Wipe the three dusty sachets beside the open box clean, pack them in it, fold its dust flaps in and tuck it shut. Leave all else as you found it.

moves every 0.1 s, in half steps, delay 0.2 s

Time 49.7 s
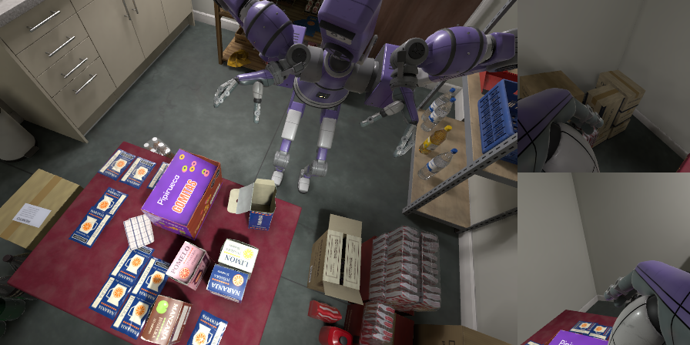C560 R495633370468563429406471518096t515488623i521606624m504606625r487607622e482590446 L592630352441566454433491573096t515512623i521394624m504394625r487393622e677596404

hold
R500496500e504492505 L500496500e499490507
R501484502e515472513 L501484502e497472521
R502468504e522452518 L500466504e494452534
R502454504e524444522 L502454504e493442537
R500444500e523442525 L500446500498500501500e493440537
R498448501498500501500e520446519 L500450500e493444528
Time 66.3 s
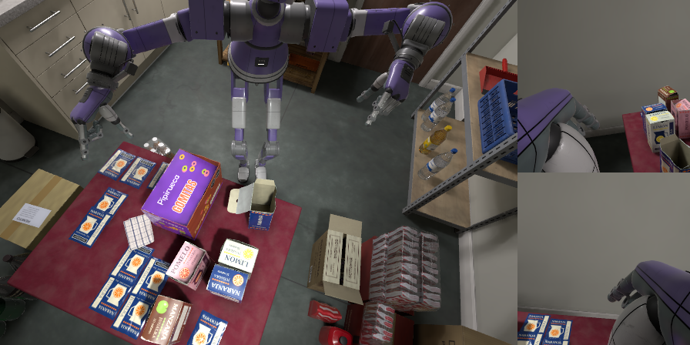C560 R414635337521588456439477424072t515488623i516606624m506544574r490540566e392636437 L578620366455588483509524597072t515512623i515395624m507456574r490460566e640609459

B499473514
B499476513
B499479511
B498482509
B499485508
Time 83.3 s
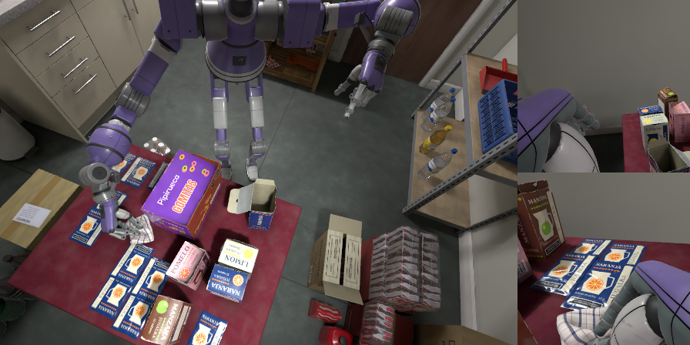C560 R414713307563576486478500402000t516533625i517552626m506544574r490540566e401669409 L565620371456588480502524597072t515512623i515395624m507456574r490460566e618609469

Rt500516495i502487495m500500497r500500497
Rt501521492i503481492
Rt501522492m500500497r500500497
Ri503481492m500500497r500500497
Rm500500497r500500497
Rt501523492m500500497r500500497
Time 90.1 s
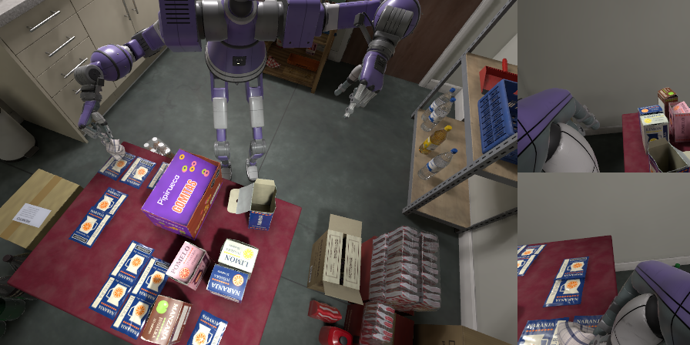C560 R376696385551576461439500420000t515535626i517550625m506545563r489543555e395668490 L565620371456588480502524597072t515512623i515395624m507456574r490460566e618609469

R503562501500508500500
R501556502500506500500
R500534500
R500516500
hold
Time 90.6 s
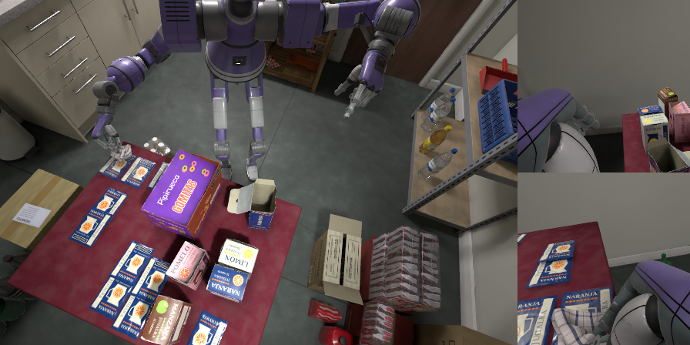C560 R377712385548576457433500426000t515535626i517550625m506545563r489543555e404675491 L565620371456588480502524597072t515512623i515395624m507456574r490460566e618609469

hold
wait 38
R489502481
R479502461
R474504446
R474504441
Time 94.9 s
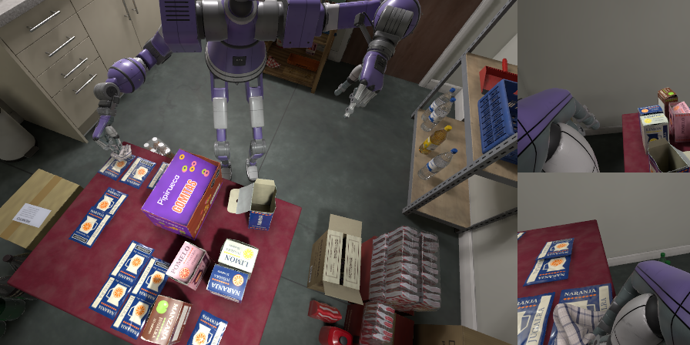C560 R376712384548576456432500426000t515535626i517550625m506545563r489543555e404675489 L565620371456588479502524597072t515512623i515395624m507456574r490460566e618609469

R472502438
R478502440
R496502451
R517502472
R528502507
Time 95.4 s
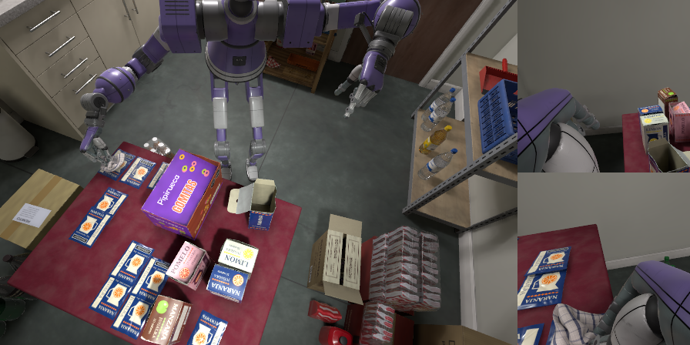C560 R370713369548576457433500426000t515535626i517550625m506545563r489543555e396677476 L565620371456588480502524597072t515512623i515395624m507456574r490460566e618609469

R528502540
R526502559
R525502561
R527502560
R529502555
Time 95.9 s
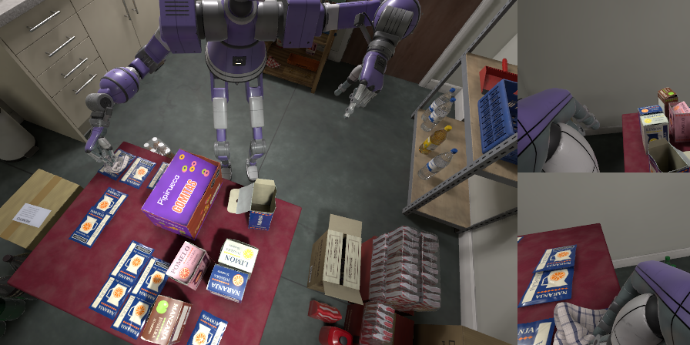C560 R375713373547577456432500426000t515536626i517550625m506545563r489543555e399677480 L565620371456588480502524597072t515512623i515395624m507456574r490460566e618609469

R527502525
R523502487
R507502459
R489502445
R478502440
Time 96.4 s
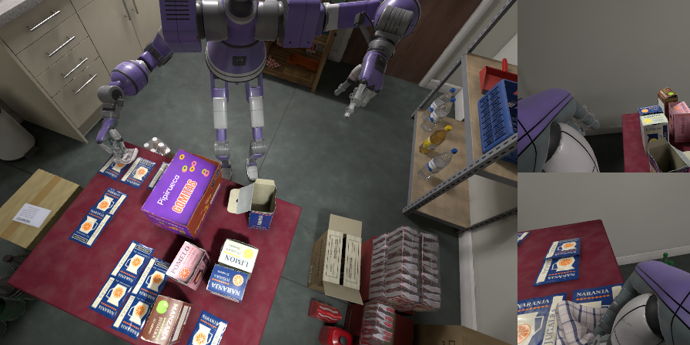C560 R382713381547576456432500426000t515535626i517550625m506545563r489543555e405677488 L565620371456588480502524597072t515512623i515395624m507456574r490460566e618609469

R474502437
R480502439
R491500449
R511500481
R528502517
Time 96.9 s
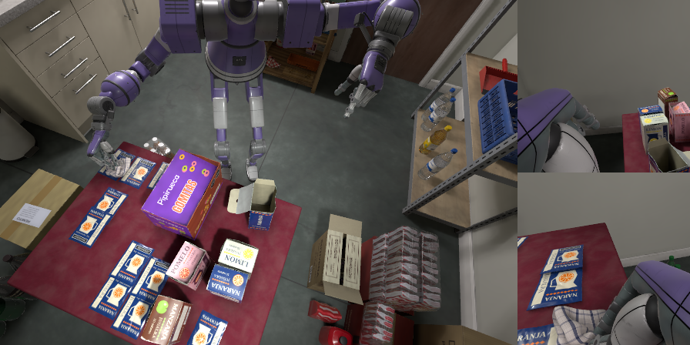C560 R377713366548576457433500426000t515535626i517550625m506545563r489543555e398679474 L565620371456588480502524597072t515512623i515395624m507456574r490460566e618609469

R535504545
R530502557
R527502560
R524500559
R522482551
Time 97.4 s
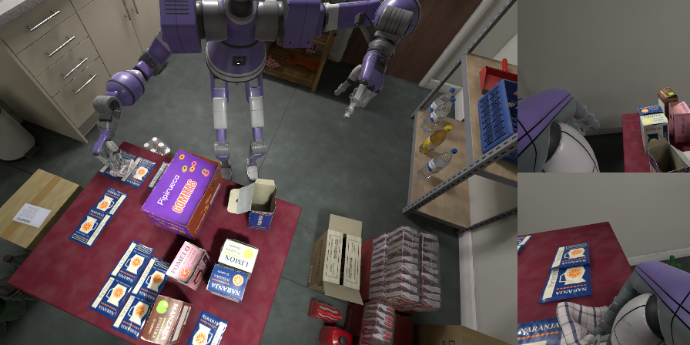C560 R383713370547577456432500426000t515536626i517550625m506545563r489543555e402680479 L565620371456588480502524597072t515512623i515395624m507456574r490460566e618609469

R517460541
R514428520500494500500e491478522
R514418502500486500500e468474502
R534454484500472500500e459478484
R554504474500462500500
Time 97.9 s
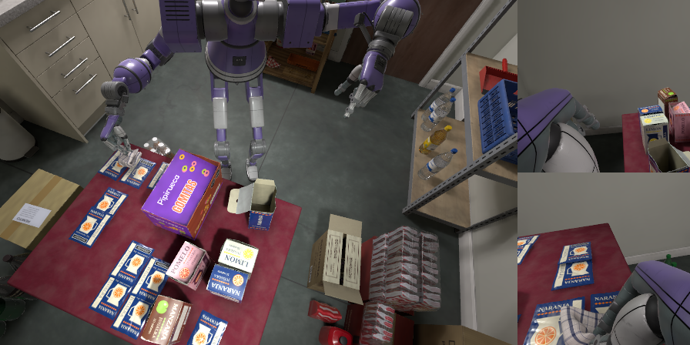C560 R388704381548577457433500426000t515536626i517550625m506545563r489543555e406676491 L565620371456588480502524597072t515512623i515395624m507456574r490460566e618609469

R543540479500470500500
R522554490500482500500
R505558497499492498500
R500556500
R500536500500498500500
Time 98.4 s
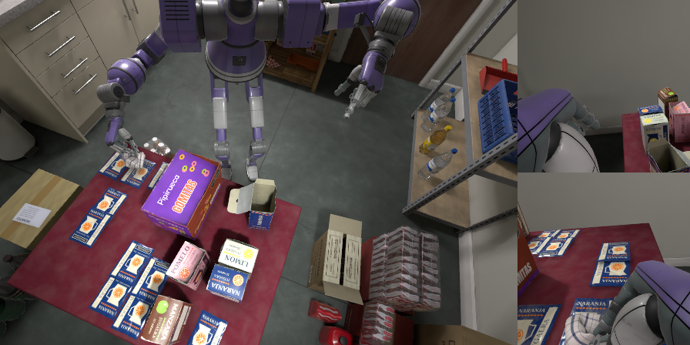C560 R397705377556577469452500412000t515536626i517550625m506545563r489543555e399674486 L565620371456588480502524597072t515512623i515395624m507456574r490460566e618608469

hold
hold
hold
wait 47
R492504479
R485504459
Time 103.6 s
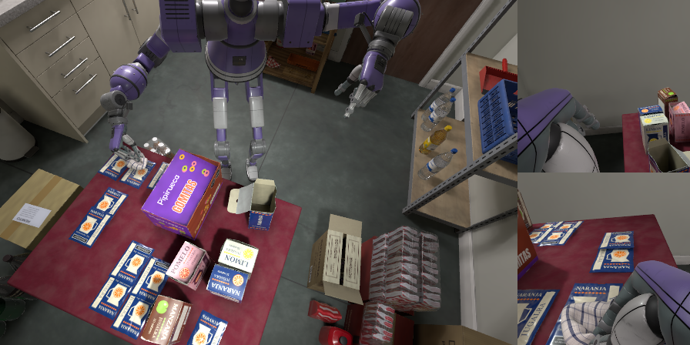C560 R397712377557577470454500411000t516535626i517550625m506545563r489543555e400675485 L565620371456588480502524597072t515512623i515395624m507456574r490460566e618608469

R479502443
R478502440
R477502438
R480502441
R498502454
